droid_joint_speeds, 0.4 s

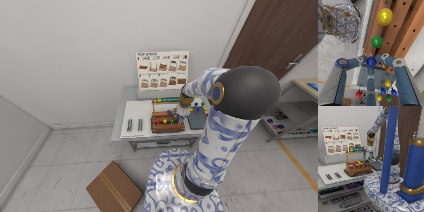R joints 11 9 8 129 0 42 11, 395 -19 140, 1 2 -100, 97 -26 0, 22, tips 0 -18 146, 18 10 146, -16 9 146. Torso joints 518. Base. Camera 17 146 738, 64 -4 -77, -7 -100 0

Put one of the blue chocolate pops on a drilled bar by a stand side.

[-0.01, 0.04, 0.00, 0.04, -0.01, -0.07, 0.01, 0.94, 0.000, 0.000, 0.000, 0.000, 0.000, 0.000, 0.000, 0.000, 0.000, 0.000, 0.000, 0.000, 0.000]
